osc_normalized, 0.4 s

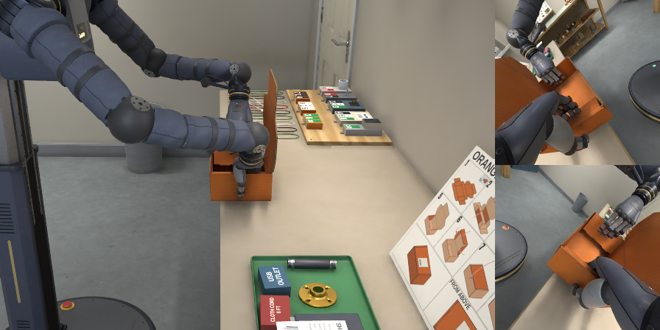R 524 -101 862, 2 -3 -100, -14 99 -3, 3, tips 18 51 119, 21 69 124, 4 68 123, -12 67 121, -28 70 110. L 497 146 904, 0 5 -100, -1 100 5, 43, tips 16 -20 124, 21 -78 125, 4 -79 125, -12 -78 122, -28 -80 109. Base. Camera 525 -1392 1505, 1 92 -40, 100 0 3

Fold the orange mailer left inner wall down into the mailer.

[0.000, 0.000, 0.000, 0.000, 0.000, 0.000, 1.00, 0.000, 0.000, 0.000, 0.000, 0.000, 0.000, 0.000, 0.000, 0.000, 0.000, 0.000, 0.000, 0.000, 0.000, 0.000, -0.004, 0.041, -0.116, 0.000, 0.000, 0.000, 0.17, -0.006, 0.044, 0.007, 0.000, 0.000, 0.003, 0.000, 0.018, 0.001, 0.000, 0.024, 0.000, 0.001, 0.009, -0.001, 0.000, 0.000, 0.000]
